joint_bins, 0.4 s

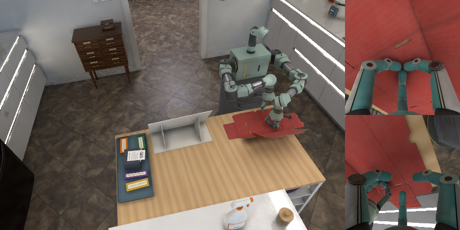R joints 96 19 -82 115 -137 123 116, 446 -31 57, 23 -1 -97, -44 89 -11, 49, tips 0 -33 134, 27 16 133, -28 17 134. L joints 95 2 -94 65 -118 106 26, 563 -34 1, 1 -1 -100, 100 -6 1, 8, tips 0 12 132, 10 -6 132, -10 -6 132. Torso joints 246. Base. Camera 1558 -893 1370, -69 9 -72, 21 97 -8

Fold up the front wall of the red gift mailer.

125 127 129 144 125 132 142 88 128 128 128 128 128 128 128 128 128 128 128 128 128 128 128 128 57 128 129 129 129 127 129 127 128 129 128 128 128 128
